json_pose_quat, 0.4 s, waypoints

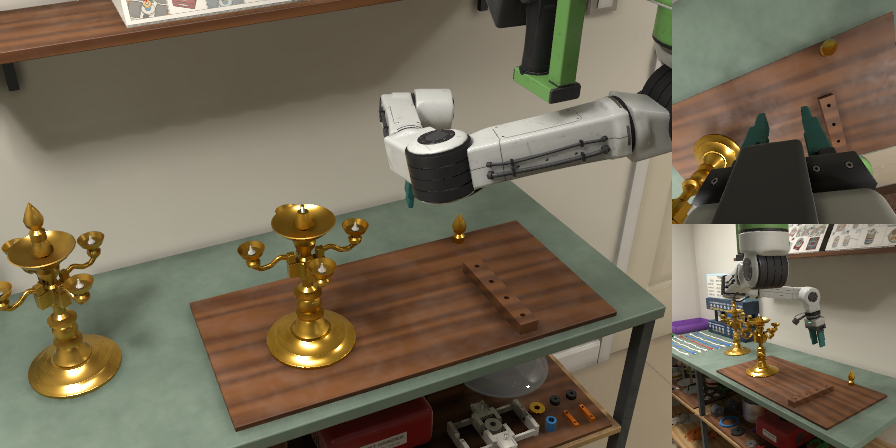R 768 207 203, 20 -4 -98, -18 -98 0, 48. Base. Camera -475 847 1035, 79 -28 -54, -36 -93 -4
{"arm": {"position": [0.768, 0.207, 0.203], "rotation": [0.009, 0.990, -0.090, 0.104], "gripper": 0.048}, "base": [0.000, 0.000, 0.000]}

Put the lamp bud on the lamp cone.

{"arm": {"position": [0.832, 0.095, 0.114], "rotation": [0.001, 0.992, -0.126, 0.017]}}
